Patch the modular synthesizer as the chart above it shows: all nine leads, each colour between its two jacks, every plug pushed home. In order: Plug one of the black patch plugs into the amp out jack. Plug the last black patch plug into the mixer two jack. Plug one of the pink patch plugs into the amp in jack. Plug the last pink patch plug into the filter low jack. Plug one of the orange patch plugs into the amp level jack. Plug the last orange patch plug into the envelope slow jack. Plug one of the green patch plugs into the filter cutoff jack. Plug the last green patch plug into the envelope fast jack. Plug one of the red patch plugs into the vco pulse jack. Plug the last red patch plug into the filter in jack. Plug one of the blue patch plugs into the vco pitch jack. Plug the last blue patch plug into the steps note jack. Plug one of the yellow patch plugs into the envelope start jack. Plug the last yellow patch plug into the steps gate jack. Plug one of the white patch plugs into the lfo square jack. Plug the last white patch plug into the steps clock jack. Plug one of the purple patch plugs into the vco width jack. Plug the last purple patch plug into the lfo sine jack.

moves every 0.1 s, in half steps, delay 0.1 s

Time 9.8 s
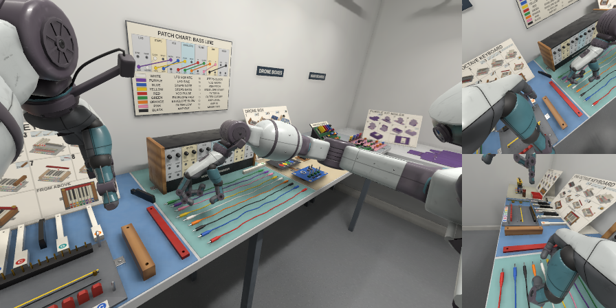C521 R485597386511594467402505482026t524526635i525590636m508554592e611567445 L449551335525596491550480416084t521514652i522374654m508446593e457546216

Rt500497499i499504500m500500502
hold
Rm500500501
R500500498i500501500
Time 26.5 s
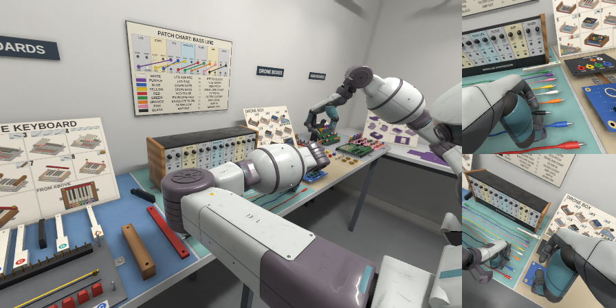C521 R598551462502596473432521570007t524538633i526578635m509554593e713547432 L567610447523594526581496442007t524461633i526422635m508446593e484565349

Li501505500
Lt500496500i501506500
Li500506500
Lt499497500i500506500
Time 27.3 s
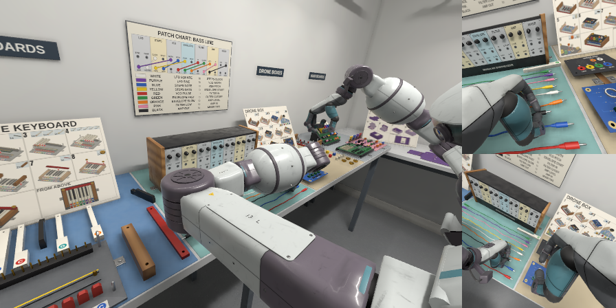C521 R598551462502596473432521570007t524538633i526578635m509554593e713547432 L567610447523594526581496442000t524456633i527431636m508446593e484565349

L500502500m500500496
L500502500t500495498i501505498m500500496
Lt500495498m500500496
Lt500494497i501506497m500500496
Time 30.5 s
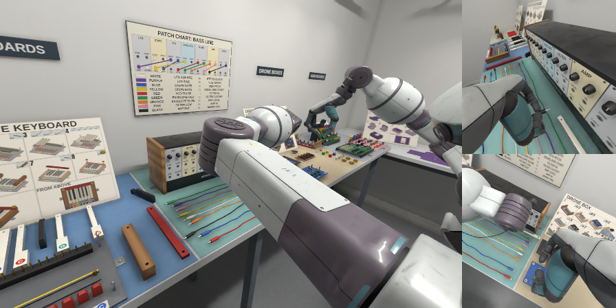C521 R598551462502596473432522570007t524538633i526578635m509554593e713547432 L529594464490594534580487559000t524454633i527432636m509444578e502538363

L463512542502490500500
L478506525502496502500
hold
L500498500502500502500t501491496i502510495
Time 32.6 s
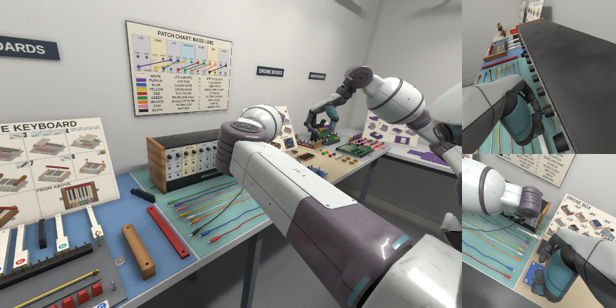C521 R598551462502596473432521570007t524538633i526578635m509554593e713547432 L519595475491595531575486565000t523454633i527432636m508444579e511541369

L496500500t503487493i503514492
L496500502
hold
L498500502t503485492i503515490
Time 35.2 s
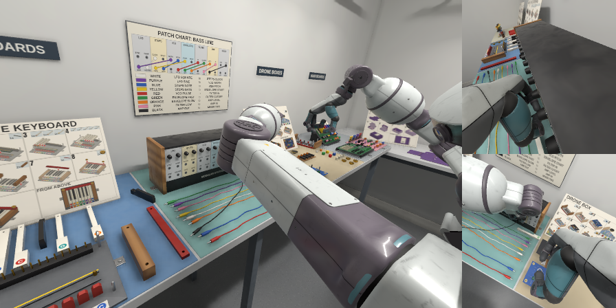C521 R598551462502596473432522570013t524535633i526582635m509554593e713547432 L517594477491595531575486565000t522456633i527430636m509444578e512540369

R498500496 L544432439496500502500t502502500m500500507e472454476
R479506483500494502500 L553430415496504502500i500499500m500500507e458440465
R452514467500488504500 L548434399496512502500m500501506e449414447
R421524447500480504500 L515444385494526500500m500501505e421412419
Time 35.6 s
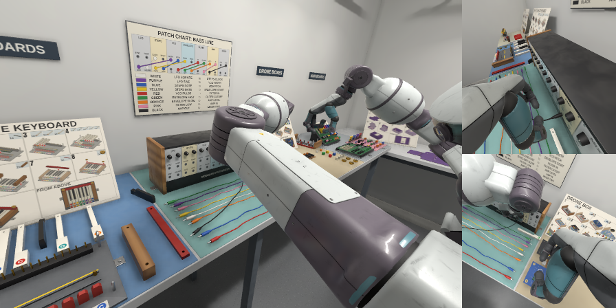C521 R598551462502596473432521570013t524535633i526582635m509554593e713547433 L524582468490595531575487564009t524463633i526421635m508445587e505530364

R400528432500476506500 L476454377494540496500e398432398
R385534423498474506500 L446464375494548492500e378460375
R383536421496472506500 L432472378496552492500e375480359
R383534421496472508500 L427470382496556492500e383490349
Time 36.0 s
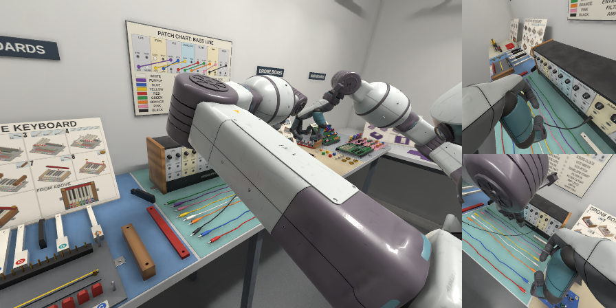C521 R578557448503596473420518557013t524535633i526582635m509554593e702549439 L524570441497595530589489543008t524462633i526421635m508446593e486516344

R387534421496472508500 L429472382494556494500e394496340
R387534421496472508500 L429472382494556494500e408508337
R387536423496472508500 L429472382496554494500e420518331
R385536423496472508500 L427474384496554494500e431524324
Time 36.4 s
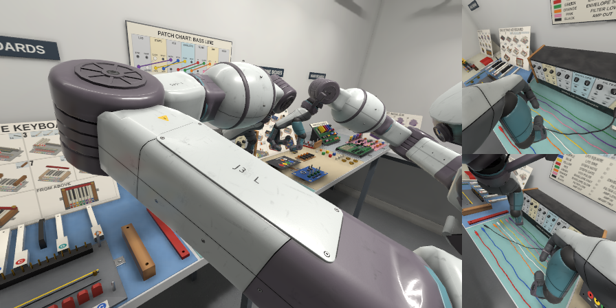C521 R554564432504596472409515539013t524535633i526582635m509554593e682552447 L510564416512596526599486506008t524462633i526421635m508446593e464515312

R385534421496472508500 L429472386494554496500e445526323
R387534421494472508500 L429472386494554496500e461530328
R387536423494472508500 L429472386494554496500
R387534423494472506500 L429474386494554496500
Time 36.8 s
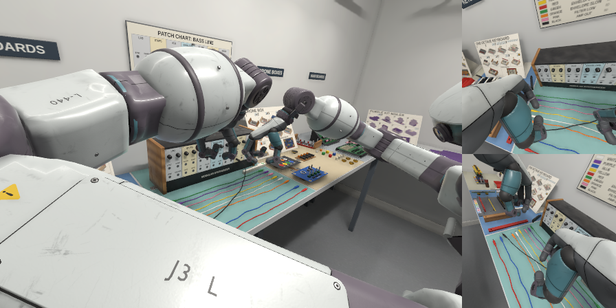C521 R533571417505595470403512522013t524535633i526582635m509554593e659557451 L497559395521596517595484473008t524462633i526421635m508446593e452520276

R385536423494472506500e375530496 L431476388494554498500
R387538423494472506500e379526487 L431474390496552498500e510540361
R391542424496474506500e383530481 L436474396496550498500e515530377
R402548432496478506500e394534476 L449478415496540500500
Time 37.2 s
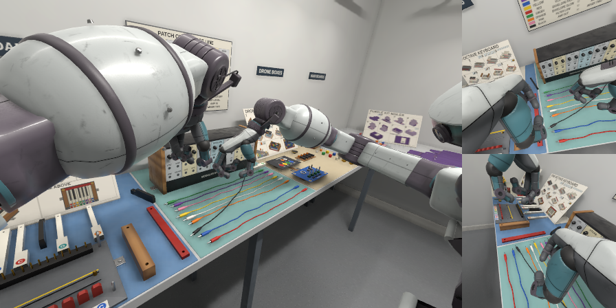C521 R507579399508594467400508498013t524534633i526582635m509554593e633563451 L481554368526596502575481436008t524462633i526421635m508446593e451529245

R412562439496484504500e408540474 L464486440496530500500
R427570452496490504500e430542474 L482492471496516500500
R442574461e449540477
R456570471500498502500 L500500502
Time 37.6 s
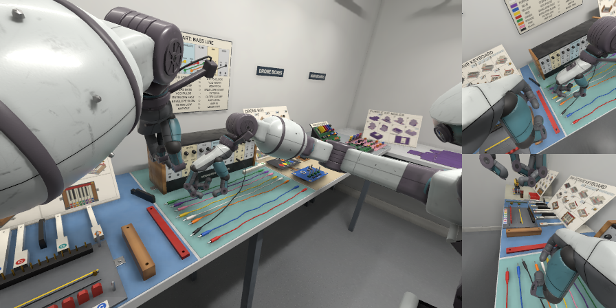C521 R490589386510594467401506486013t524535633i526582635m509554593e612571445 L473550354526596495559480422008t524462633i526421635m508446593e453533230

R469556478
R483534489 L500500500
hold
hold
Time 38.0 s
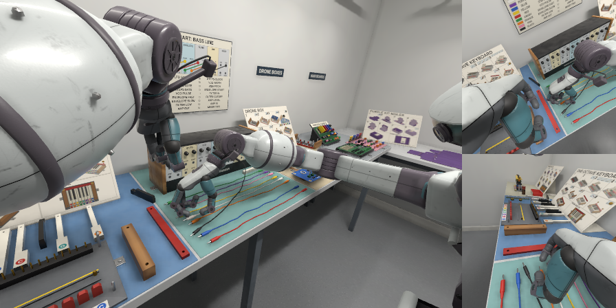C521 R481602380511594466401505484013t524534633i526582635m509554593e606577442 L473550354526596494559479422008t524462633i526421635m508446593e453533231

hold
hold
hold
R505508486500508500500
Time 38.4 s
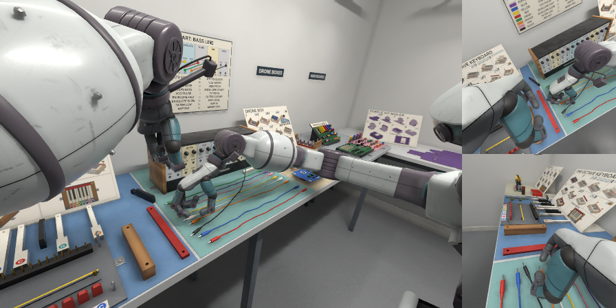C521 R481602380510594466401505484013t524534633i526582635m509554593e606577442 L473550354526596494559479422008t524462633i526421635m508446593e453533231

R512514473500514500500
R516522467500516500500
R512526471500514502500
R507528482500510502500e508508502
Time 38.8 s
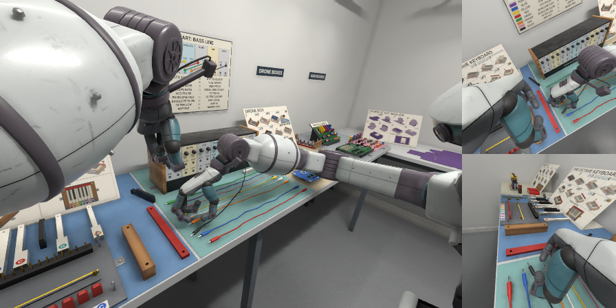C521 R483605376507594466400505492013t524534633i526582635m509554593e608578442 L473550354526596494559479422008t524462633i526421635m508446593e453533231

R504522494502504500500
R500512500
hold
R500500500
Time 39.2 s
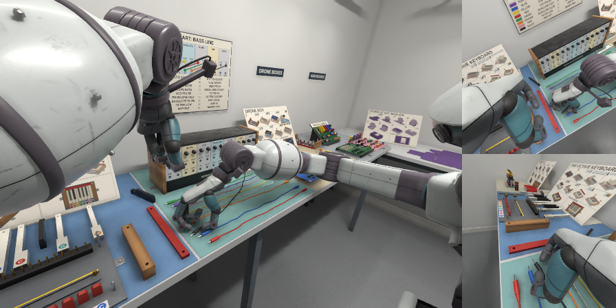C521 R484610374506594466400505496013t524534633i526582635m509554593e609580443 L473550354526596494559479422008t524462633i526421635m508446593e453533231

hold
hold
R500504500498500500500
R502506500
R502508500
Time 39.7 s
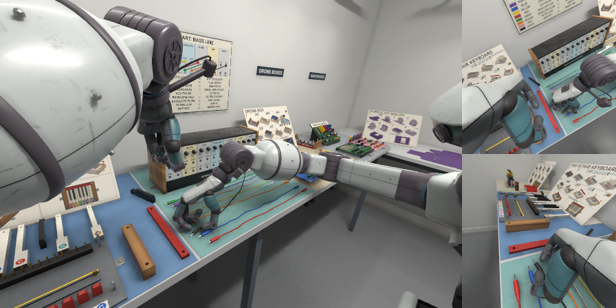C521 R484610374506594466400505496013t524534633i526582635m509554593e609580443 L473550354526596494559479422008t524462633i526421635m508446593e453533231

R500500500
hold
hold
hold
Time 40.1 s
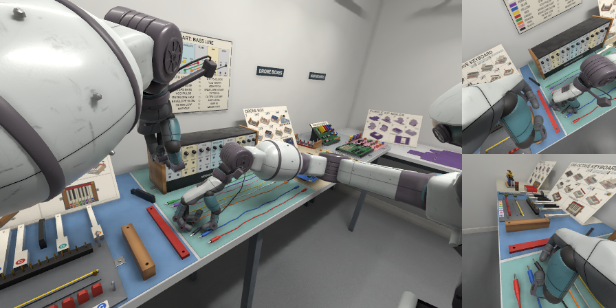C521 R484610374506594466400505496013t524535633i526582635m509554593e610580442 L473550354526596494559479422008t524462633i526421635m508446593e453533231

hold
hold
hold
hold
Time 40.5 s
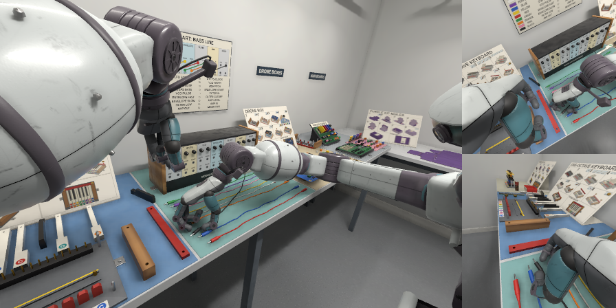C521 R484610374506594466400505496013t524535633i526582635m509554593e610580442 L473550354526596494559479422008t524462633i526421635m508446593e453533231

Rt500502500i500498500
R502500502t500505500i501495500
hold
Ri501495500
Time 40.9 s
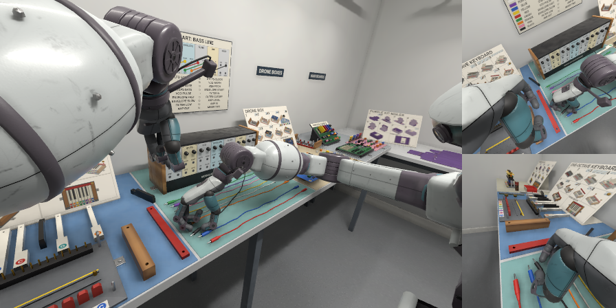C521 R484610374506594466400505496008t524538633i526579635m509554593e610580443 L473550354526596494559479422008t524462633i526421635m508446593e453533231

Ri500496500
Ri500496500
Rt500502500i500496500
Rt500503500i501495500
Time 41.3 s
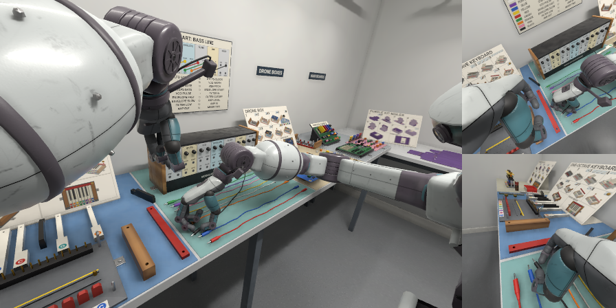C521 R484610374506594466400505496003t524540633i527574635m509554593e610580443 L473550354526596494559479422008t524462633i526421635m508446593e453533231

Rt500504500i501495500
Rt500504500i501495500
R502502500t500501500i500495500
R502504500t500501499i500499499
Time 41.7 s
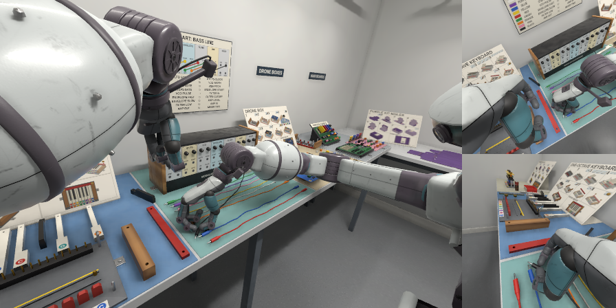C521 R484610374506594466400505496000t524543633i528568636m509554593e610580443 L473550354526596494559479422008t524462633i526421635m508446593e453533231

R500504500t500504497i500497497m500500497
Rt501507496i501495496m500499496
Rt501506497i501495497m500500496
Rt501507498i501494498m500500496
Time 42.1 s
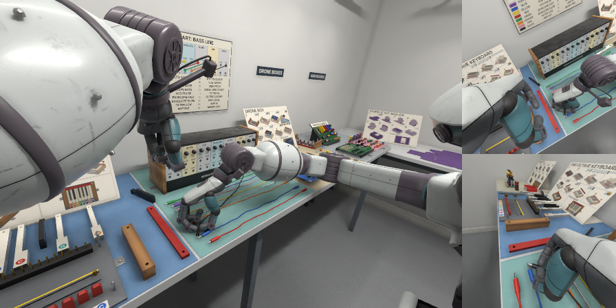C521 R484611374506594466400505496000t524544632i528568635m509554590e610581443 L473550354526596494559479422008t524462633i526421635m508446593e453533231

Ri501494497m500500496
Ri501493497m500500496
Rm500500496
R500498500t501508496i502492495m500500496
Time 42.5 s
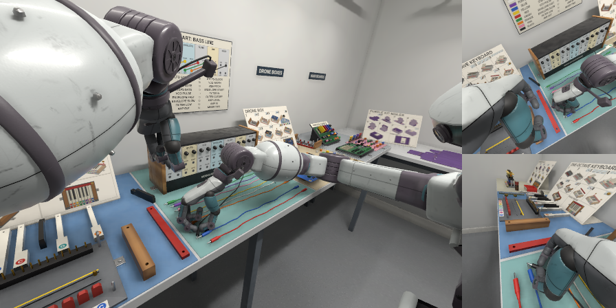C521 R484611374506594466400505496000t524544633i527568635m509554584e610581443 L473550354526596494559479422008t524462633i526421635m508446593e453533231

R500484500t501509496i502491495m500500496
R502464500t501510496i502490495m500501497
R504444504500504500500i502490494m500501498
R515432517500514500500t501511495i502489494m500501498
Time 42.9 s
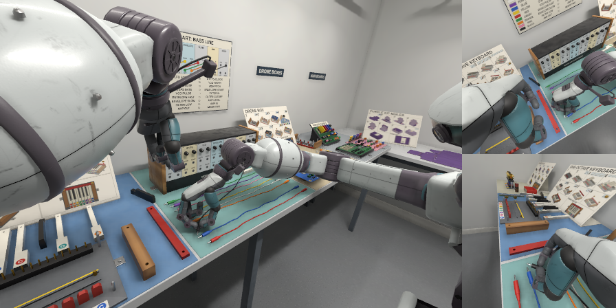C521 R484606374506594466400505496000t524544633i528568636m509555580e610579443 L473550354526596494559479422008t524462633i526421635m508446593e453533231

R538428540500530498500m500501499e546452523
R560432562500546498500e574448530
R571434574500554498500e586450529
R573436576500558498500e582454523
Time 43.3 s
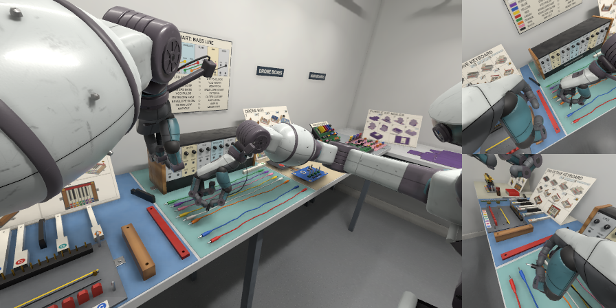C521 R493592383498594465402505521000t524545633i529568636m509556578e618570447 L473550354526596494559479422008t524462633i526421635m508446593e453533231

R571436574502558498500e577452519
R571438574502558496500e571452516
R571438574500558496500e563454510
R571438574500556496500e563452508
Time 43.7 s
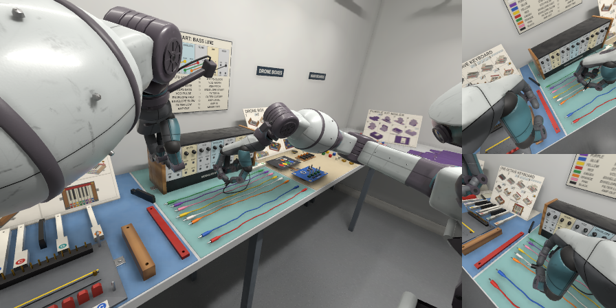C521 R505580397486594468416506554000t524545633i529568636m509556579e635561451 L473550354526596494559479422008t524462633i526421635m508446593e453533231

R571444576500556496500e556456505
R569454578500558496500e552462503
R565470582500558496500e548472501
R561486586500558496500e544480499
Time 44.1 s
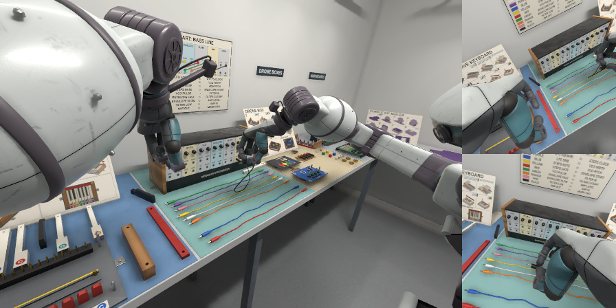C521 R521568415474594476450508586000t524545633i529568636m509556579e648553452 L473550354526596494559479422008t524462633i526421635m508446593e453533231

R560506591500558496500e540488498
R556520595500558498500e540498498
R554530599498558498500e538508498
R554536599498558498500e528510496
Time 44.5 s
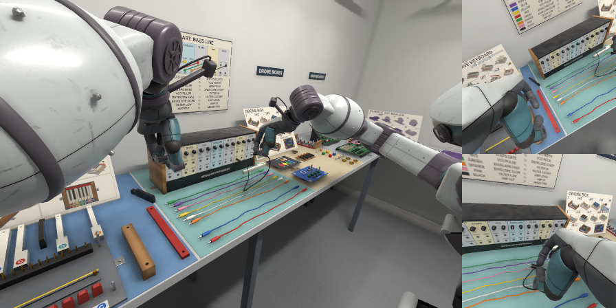C521 R533569434467593487489510599000t524545633i529568636m509556579e657550452 L473550354526596494559479422008t524462633i526421635m508446593e453533231

R552536601500558498500e524508497
R552538599500558498500e520502497
R552538599498558498500t503511495i501489492e522488497
R548538597498556498500e514480497
